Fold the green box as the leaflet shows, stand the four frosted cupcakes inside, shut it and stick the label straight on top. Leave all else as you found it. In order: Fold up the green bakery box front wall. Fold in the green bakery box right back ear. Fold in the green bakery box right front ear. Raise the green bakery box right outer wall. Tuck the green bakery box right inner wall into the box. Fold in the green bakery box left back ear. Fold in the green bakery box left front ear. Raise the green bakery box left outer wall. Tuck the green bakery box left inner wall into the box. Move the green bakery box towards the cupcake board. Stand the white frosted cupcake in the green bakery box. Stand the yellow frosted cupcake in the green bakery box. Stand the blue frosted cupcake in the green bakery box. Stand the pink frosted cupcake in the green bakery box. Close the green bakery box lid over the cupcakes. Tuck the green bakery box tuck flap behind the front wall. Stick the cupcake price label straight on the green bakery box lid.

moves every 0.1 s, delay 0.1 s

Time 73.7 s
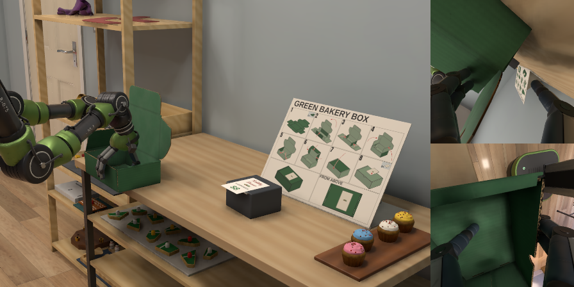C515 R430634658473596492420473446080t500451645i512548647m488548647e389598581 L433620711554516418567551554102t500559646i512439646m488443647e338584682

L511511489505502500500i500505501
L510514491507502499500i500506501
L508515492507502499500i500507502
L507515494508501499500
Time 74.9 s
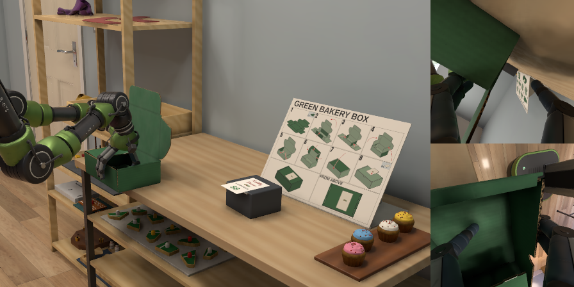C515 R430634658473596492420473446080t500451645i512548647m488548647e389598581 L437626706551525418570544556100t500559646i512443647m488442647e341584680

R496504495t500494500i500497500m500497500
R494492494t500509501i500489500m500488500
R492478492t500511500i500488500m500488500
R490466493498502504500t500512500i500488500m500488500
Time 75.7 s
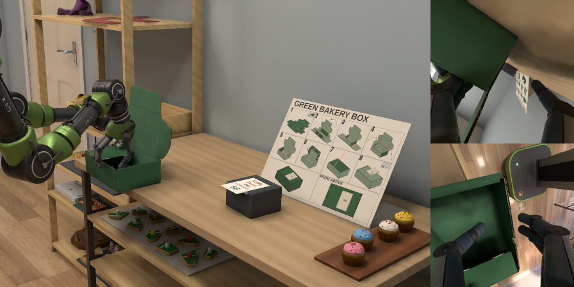C515 R425624658470595497415472455054t500464645i512535647m488535647e388599581 L438626706551525418570544556099t500559646i512445647m488442647e340584679

R482487525518540492500t500506499i500494499m500495499 Li500501500
R483488526518540491500t500502500i500498500m500499500 Li500499500
R483490526518540491500
R482491526518540491500i500501500 Li500499500
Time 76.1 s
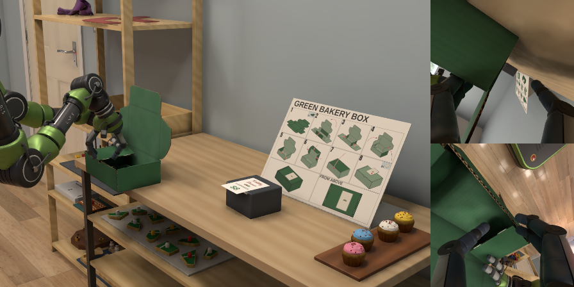C515 R420619667485595526401486492043t500470645i512529646m488530646e382601578 L438626706551525418570544557099t500559646i512445647m488442647e340584680

R482493526519540491500
R482494526519540491500 Li500499500
R481496527519540492500 L499500499i500498500
R481497527519540492500
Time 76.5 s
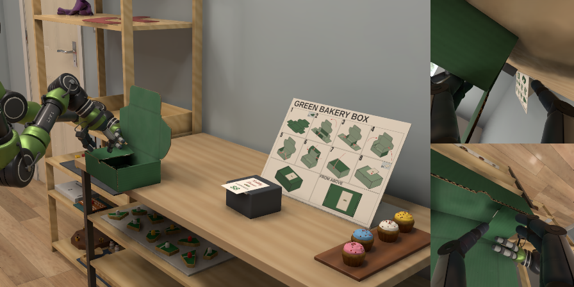C515 R415616676511588546406494535045t500468646i512530647m488531647e376601579 L438626706551525418570544557099t500559646i512444647m488442647e340584680

R480498527519540493500 Li500498500
R482501526518538494500
R489511520511527499500
R498521513502515504500
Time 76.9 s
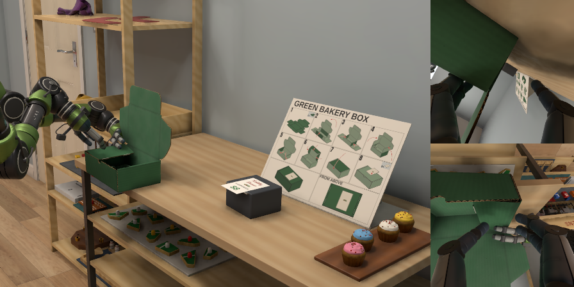C515 R409616685541576551430490571045t500468646i512530647m488531647e371598587 L437626706551525418570544557100t500559646i512442647m488442647e340584680

R505529508496505508500
R508531505493500510500
R507529503493498510500
R504526502494498509500
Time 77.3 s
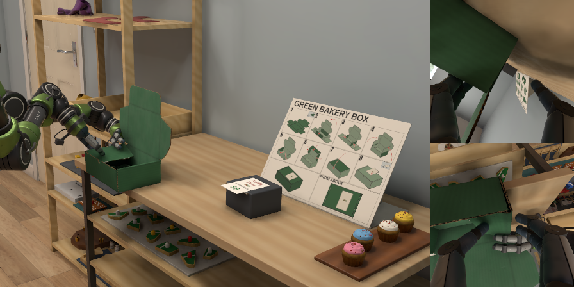C515 R409623689543578545440486579045t500469645i512530647m488531647e372595593 L437627706551525418570544557101t500559646i512442647m488442647e340584679

R502518501496499506500
hold
hold
hold
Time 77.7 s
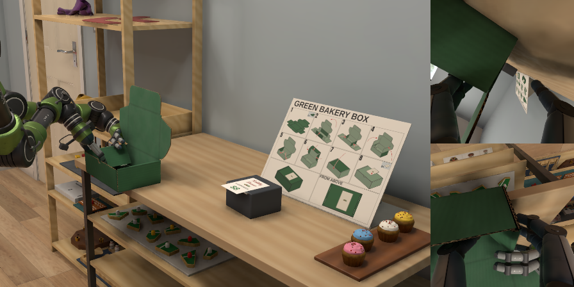C515 R410630690536584541440486579045t500468645i512530647m488531647e374594596 L437627706551525418570544557101t500559646i512442647m488442647e340584679

hold
R500502499i500496500m500496500
R500504500i500495500m500495500
R500506500m500495500
R499507501i500495500m500495500 L499498499
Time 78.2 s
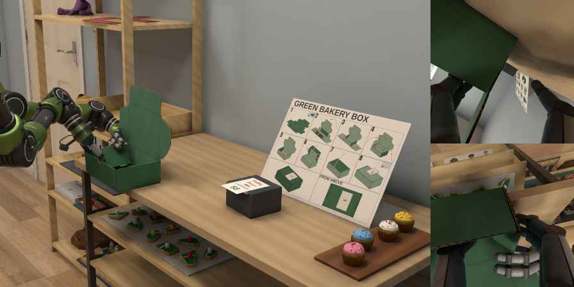C515 R410631690536584541440486579043t500468645i512528646m488528647e374594596 L437627706551525418570544557101t500559646i512442647m488442647e340584679

R499507501i500495500m500495500 L496495503505497499500
R498507502i500495500m500495500 L493491506510494497500
R498506501i500495500m500501500 L490487509514491496500
R498504501i500495500 L489485510515490496500
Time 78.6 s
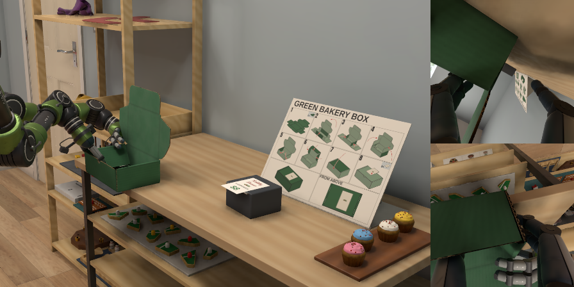C515 R410633691536584541440486579038t500468646i512523647m488524647e374594596 L437626707554528420569540560101t500559646i512442647m488442647e338587678

R498503501i500495500m500502500 L488485510515490495500
R498503502i500499500m500499500 L489486509514490495500
R498502502t500511498i500494498m500491498 L492490506510493497500
Rt500520494i500487495m500484495 L496494503506496498500
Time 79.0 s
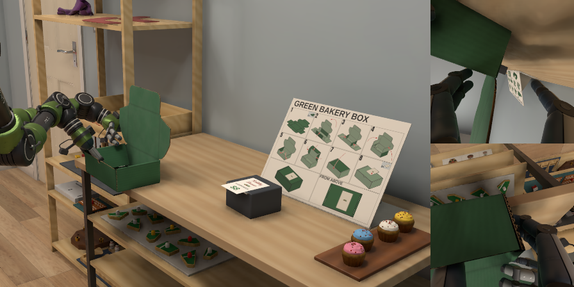C515 R410635692536584541440486579037t500468646i512518647m488525647e373593596 L433621711564537433563526573101t500559646i512442647m488442647e330594670

Rt500526491i500481492m500480493
Rt500517494i500484493m500486495
R500499499t500512497i500486495m500488497
Rm500489497
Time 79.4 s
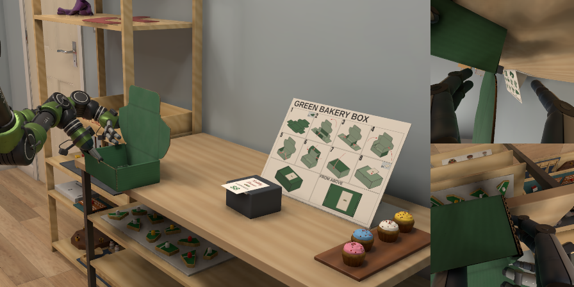C515 R409635692535584541440486579021t500478643i512514645m488516645e373593597 L432620713567540437561521577101t500559646i512442647m488442647e328595668

hold
Rt500513496m500490497
hold
hold
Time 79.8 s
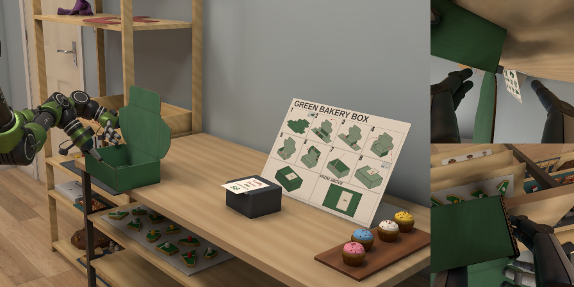C515 R409635692535584541440486579019t500478644i512512645m488514645e373593597 L432620713567540437561521577101t500559646i512442647m488442647e328595668

hold
hold
R500499498t500513496i500488496m500490497 L499497498
L498497497
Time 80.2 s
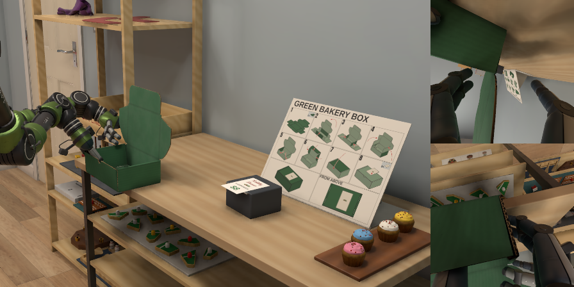C515 R409635692535584541440486579017t500479643i512512645m488514645e373593597 L432620713567540437561521577101t500559646i512442647m488442647e328595668

hold
R501499498t500513496i500488495m500490496 L499498498
hold
hold
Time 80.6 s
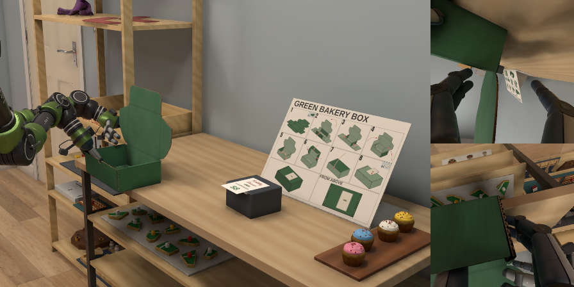C515 R409635692535584541440486579013t500480643i512509645m488511645e373593597 L432620712567540437561521577101t500559646i512442647m488442647e328595668

hold
hold
hold
hold
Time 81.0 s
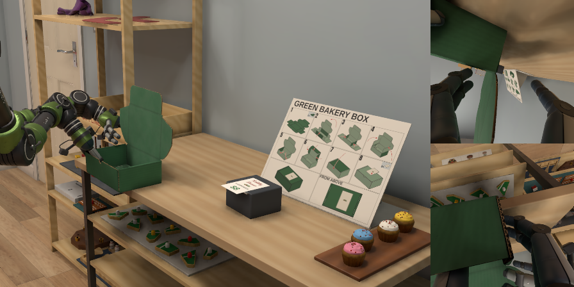C515 R410635692535584541440486579010t500482643i512508644m488510644e373593597 L432620712567540437561521577101t500559646i512442647m488442647e328595668

hold
hold
hold
hold
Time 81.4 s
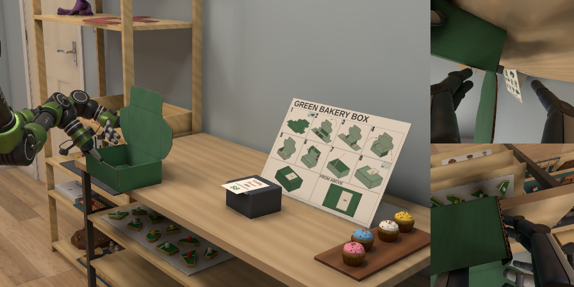C515 R410635692535584541440486579009t500482643i512507644m488509644e373593597 L432620712567540437561521577101t500559646i512442647m488442647e328595668

hold
R499499499499500499500t500511496i500491497m500492497
R499498499498500499500
R499497499497500498500
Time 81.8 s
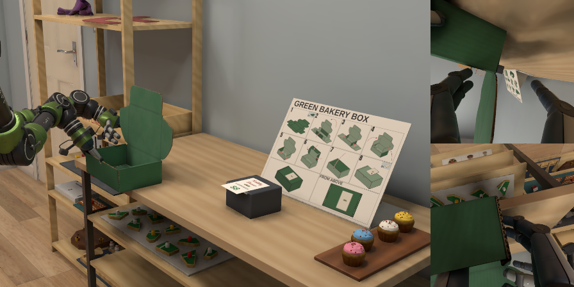C515 R409635692536584541440487579007t500483643i512506644m488508643e373593597 L432620712567540437561521577101t500559646i512442647m488442647e328595668

R500497499497501498500
hold
R500498499499500499500
R500499499
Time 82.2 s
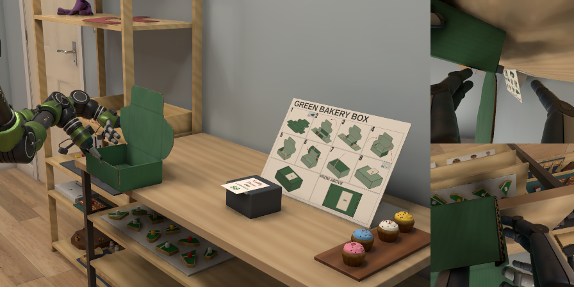C515 R409635692537585538441490580005t500484643i512505644m488507643e373592598 L432620712567540437561521577101t500559646i512442647m488442647e328595668

R500500498502500501500
R500500498503500502500
R500500498504500502500
R500500498
R500500499501500501500
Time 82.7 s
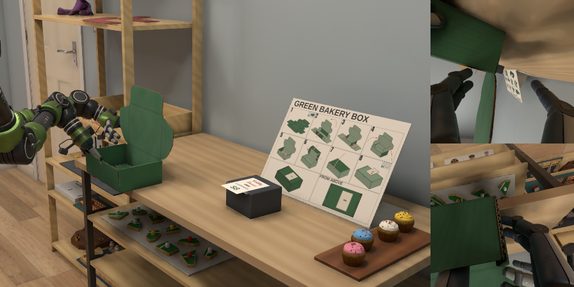C515 R409635692536584540441488580005t500484643i512505644m488507643e373593597 L432620712567540437561521577101t500559646i512442647m488442647e328595668

hold
R500499499
hold
hold
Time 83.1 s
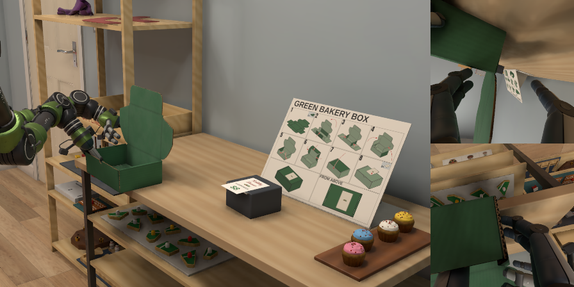C515 R409635692535584541441486579005t500484643i512505644m488507643e373593597 L432620712567540437561521577101t500559646i512442647m488442647e328595668

Rt500507498i500494498m500496499 L499503498500499500500
R500500499t500504499i500496499m500498500 L499508498
R500501499t500502500i500498500m500499501 L499513498
R500501499t500501500i500499500m500500501 L500516499
R500501499 L500519499
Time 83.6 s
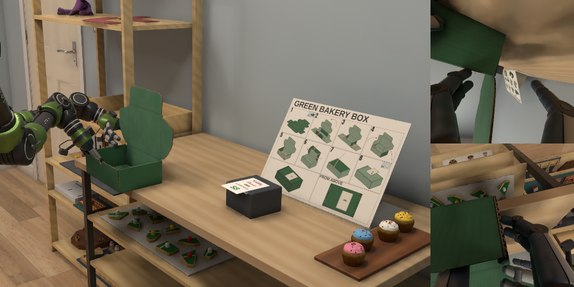C515 R409635692535584541441487579006t500484643i512506644m488508644e373593597 L432621712567539437560521577101t500559646i512441647m488442647e328596668

R500502499t500502500m500499500 L499522498i500503500
Rt500501500i500499500 L498521497i500505501
Rm500499500 Li500508502
Ri500498500m500498500 L497509496i500510503
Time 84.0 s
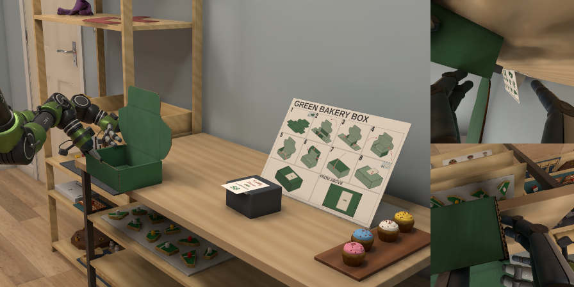C515 R409636692536584541441486579007t500483644i512506645m488509645e373593597 L433623713567538436559525577104t500559646i512435644m488442647e329594669

Rt500502500i500497499m500498499 L496497496i500512503
R501500500m500497499 L495486498506501498500i500514503
R500499499t500503500i500497499 L495477500i500513503
L496478502i500511502
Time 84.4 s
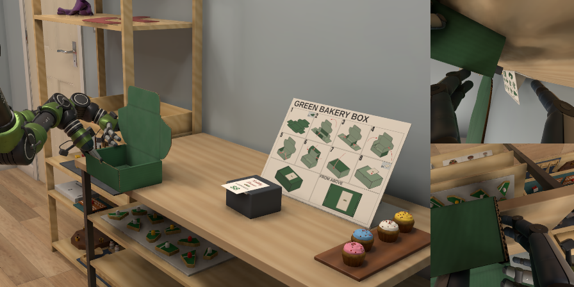C515 R409636692535584541441487579007t500483644i512506645m488508645e374593597 L432622713567540437559524577100t500559646i512442647m488442647e328595669

Li500502501
Ri500497499 Li500496499
Rt500501500i500498500m500498500 Li500494499
R500499499 Li500495499
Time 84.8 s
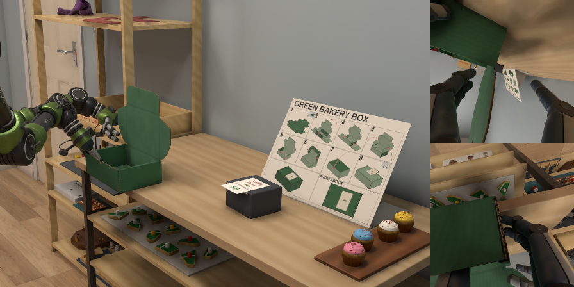C515 R409636692535584541441487579007t500483645i512506645m488508645e373593597 L431617713567540438559521578098t500559646i512446648m488442647e327596668

Li500497499
Rt500506498i500494498m500495498 L493495505t500493500i500508500m500507500
R500498499t500512495i500490496m500491496 L482489517t500490500i500511500m500511500
R500495499t500515493i500488494m500489494 L466482525502499502500t500490500i500512500m500511500
